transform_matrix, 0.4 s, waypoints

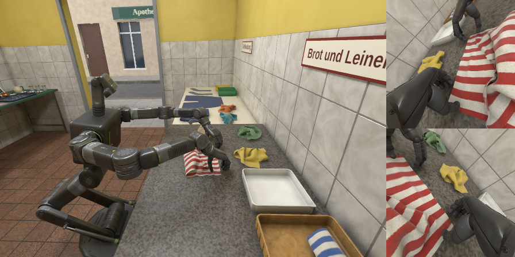R 692 -215 26, 2 1 -100, 92 38 2, 45, tips 15 17 124, 21 77 126, 4 77 126, -12 78 122, -28 80 109. L 697 21 18, 5 -6 -100, -67 73 -8, 47, tips 15 -16 125, 21 -77 125, 4 -78 126, -12 -78 122, -28 -80 109. Base. Camera 564 -1005 604, 1 91 -41, 100 -3 -3
right matrix: -0.382 0.924 0.020 0.692 0.924 0.382 0.008 -0.215 0.000 0.022 -1.000 0.026; gripper: 0.045; thumb: 0.015 0.017 0.124; index: 0.021 0.077 0.126; middle: 0.004 0.077 0.126; ring: -0.012 0.078 0.122; little: -0.028 0.080 0.109
left matrix: -0.737 -0.674 0.052 0.697 -0.676 0.734 -0.062 0.021 0.003 -0.081 -0.997 0.018; gripper: 0.047; thumb: 0.015 -0.016 0.125; index: 0.021 -0.077 0.125; middle: 0.004 -0.078 0.126; ring: -0.012 -0.078 0.122; little: -0.028 -0.080 0.109
base: 0.000 0.000 0.000

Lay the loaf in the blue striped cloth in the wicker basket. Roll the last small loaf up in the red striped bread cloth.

right matrix: -0.382 0.924 0.028 0.693 0.924 0.382 0.007 -0.214 -0.004 0.028 -1.000 0.017; thumb: 0.014 0.018 0.125; index: 0.021 0.078 0.125; little: -0.027 0.080 0.109
left matrix: -0.744 -0.669 0.013 0.696 -0.669 0.743 -0.018 0.020 0.002 -0.021 -1.000 0.016; gripper: 0.049; thumb: 0.015 -0.014 0.125; index: 0.021 -0.078 0.125; ring: -0.012 -0.078 0.121
